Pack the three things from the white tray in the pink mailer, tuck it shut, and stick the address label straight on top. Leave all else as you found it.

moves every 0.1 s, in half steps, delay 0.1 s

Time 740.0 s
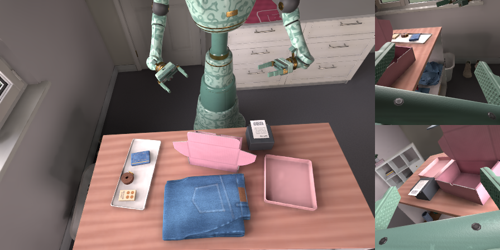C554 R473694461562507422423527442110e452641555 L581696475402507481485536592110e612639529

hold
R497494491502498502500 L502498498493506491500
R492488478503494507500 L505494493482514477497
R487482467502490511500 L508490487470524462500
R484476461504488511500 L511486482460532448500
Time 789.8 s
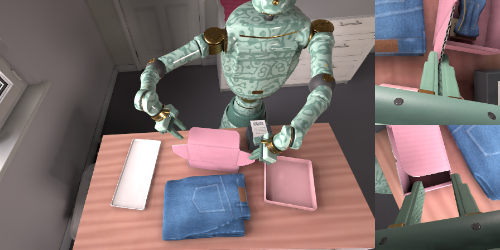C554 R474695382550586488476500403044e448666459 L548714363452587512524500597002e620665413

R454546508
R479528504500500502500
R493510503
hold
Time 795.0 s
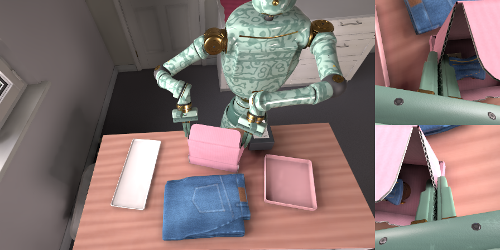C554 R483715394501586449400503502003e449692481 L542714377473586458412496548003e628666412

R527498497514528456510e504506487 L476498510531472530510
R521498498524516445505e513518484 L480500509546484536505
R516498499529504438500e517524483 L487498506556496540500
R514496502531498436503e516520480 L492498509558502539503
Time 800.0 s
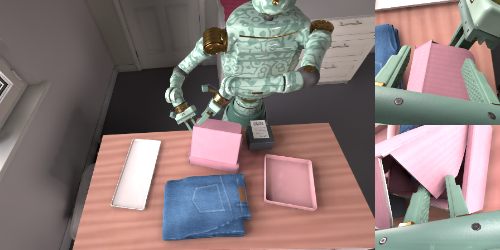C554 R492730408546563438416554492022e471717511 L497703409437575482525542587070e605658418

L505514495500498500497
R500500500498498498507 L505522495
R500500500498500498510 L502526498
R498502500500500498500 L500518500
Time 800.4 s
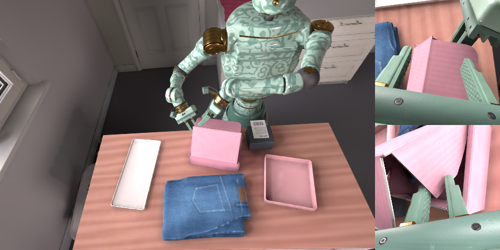C554 R492730408546563438416553491021e471717511 L498707408437575481524542587067e605661418

R495500503 L500506502
R487486514
R477474526500498500497
R462472530496494501497
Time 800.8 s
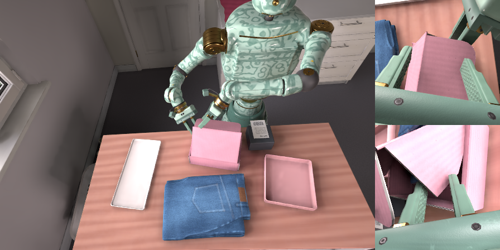C554 R490729410547563438416554492031e470715513 L498708408437575481524542587067e605661418

R453482522491488503497
R453500492484474507500
R458514460478462510497
R468514438476456510500e458482424
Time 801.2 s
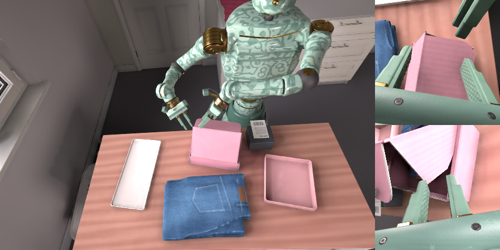C554 R482726412551561439416551480025e467712514 L498708408437575481524542587067e605661418

R478508429474454510497e461482408
R484504426474456512500e466476403
R486504427474456512497e473472400
R488506429474456512500e484470394
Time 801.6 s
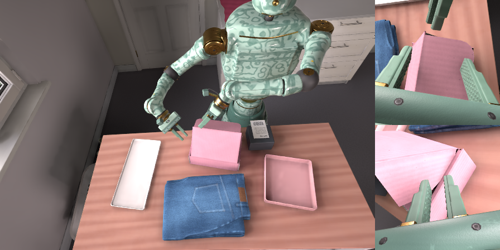C554 R476729396567554450428536441016e457706490 L498708408437575481524542587067e605661418

R494512430474456512497e497472388
R506520428474456512500e512476382
R521530428474456512497
R535542429474456512500
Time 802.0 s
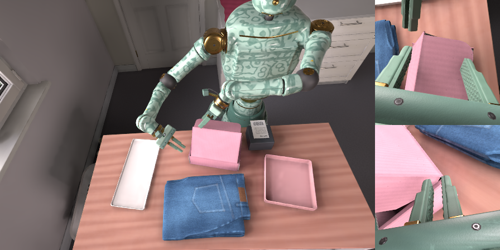C554 R476732381578552464450517415010e459700465 L498708408437575481524542587067e605661418

R546550435476460512497
R556560457482472509500
R562566482491486507500 L502502502500500500497
R555556510495496503500 L503522509
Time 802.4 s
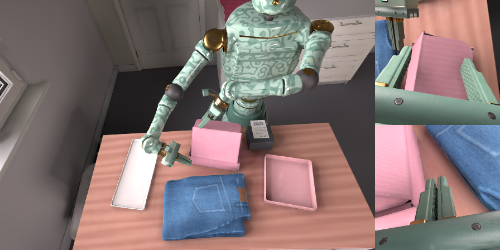C554 R486744369582552477472501404003e470699447 L498708408437575481524542587067e605661418

R538534525 L504542515500500500497
R519516521 L504552513
R507504509500500500500 L501550506500500500497
L501540494
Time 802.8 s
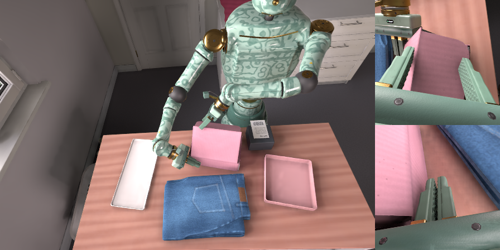C554 R493750373582553477473500404003e469704453 L498715410437575481524542587062e605665419

L498528487500500500497
L496522487
L498522489500500500497
L499526496
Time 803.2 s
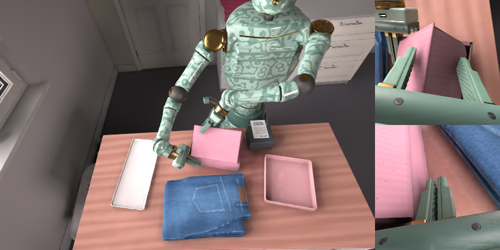C554 R494751373582553477473500404003e469704453 L498722408437575482524542587057e605670419

L502532502498500498497
L503538507
L503540509502498498516
L505530509515498496500
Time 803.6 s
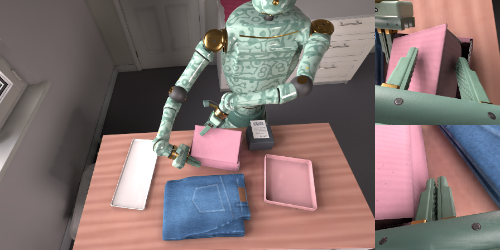C554 R494750373582553477473500404003e469704453 L498728409437575481525543587052e604673420

L504514511525500494526
L506512521528500493500
L507516528523500494500
L504512521515500496500
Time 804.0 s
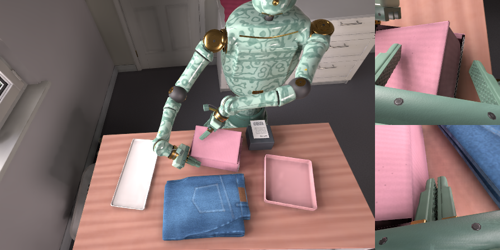C554 R494751373582553477473500404003e469704453 L499733412440580493526527593094e603677422

hold
hold
L502502502
L502504502
L501514504502500498500
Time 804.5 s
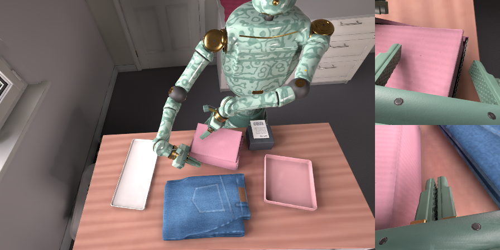C554 R494751373582553477473500404003e469704453 L499734414441580497526523594094e603677422

L501526506505500497500
L501532506507500497500
L501532504
L502524502
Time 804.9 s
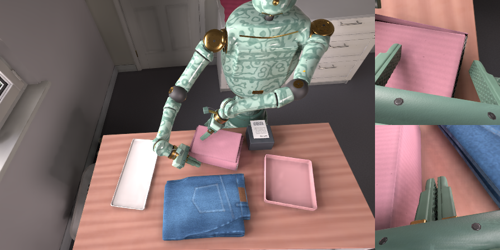C554 R494750373582553477473500404003e469704453 L500738414442581499526520594094e602680423

L502516502
L502510502
L502508502502500498500
hold
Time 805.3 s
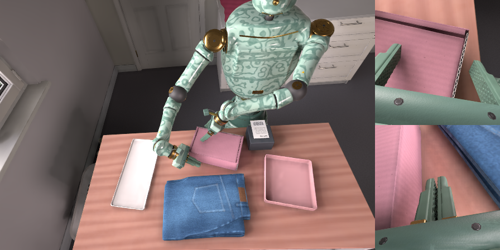C554 R494750373582553477473500404003e469704453 L500741415441581498526521594094e602682424

hold
R496478499502502498500 L500486502
R494456501505506495500 L504464499505498497487
R502440511512512488500 L517448487506492499500
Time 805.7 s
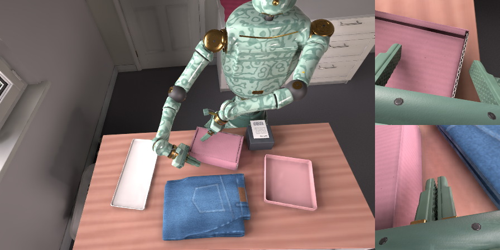C554 R493748373582552477472501404003e469704453 L500739414442581499526520594094e602681424

R517434519517518483500e485516542 L536448470508486501469
R530434527522522477500 L558460449510476502500
R540442537527524474500 L572472435512470500475
R547452547527524472500 L579484428514466500500
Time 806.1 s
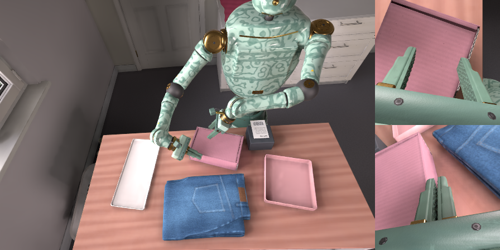C554 R498733378585544471459522412003e465708466 L511729404442581495510513599033e614675416

R551460556527524472506 L579492430514466500480
R554472562527524474500 L574498434514468500500
R557480567527522474510e526544584 L567500441512472500494
R563488572527522474500e540546586 L553488454508478499500
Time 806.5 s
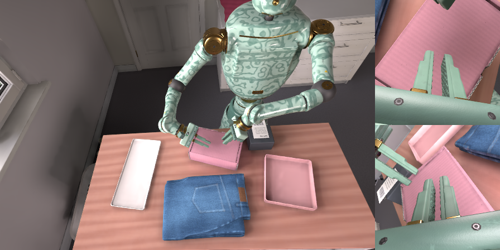C554 R508727389586535464451543425013e466714478 L525729391443582490489504599003e625674413

R568492577529524473504e551546594 L538474466506484499500
R572496579531524471500e560540598 L519478483
R574502578532524469505 L507492497500498500500
R574510574530522469500 L500498500
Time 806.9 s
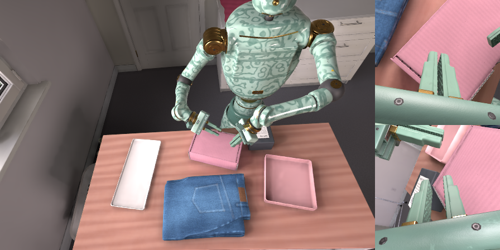C554 R524726407585525454451571449022e480725503 L531725385444582488479500598003e632672412

R577516572530522467505
R576522568528522466500
R576528564528524466503
R577534562528522466500e614486591
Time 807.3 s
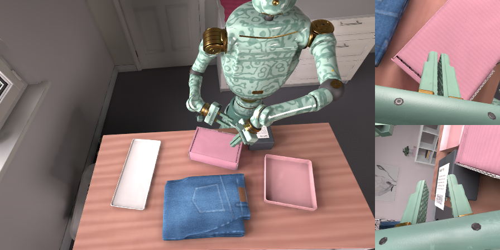C554 R538729419582516445462588470030e495727519 L531725385444582488479500598003e632672412

R577538560529522464500
R576542556529522464500 L500500500
R574542551526520466500
R565536536521516473500
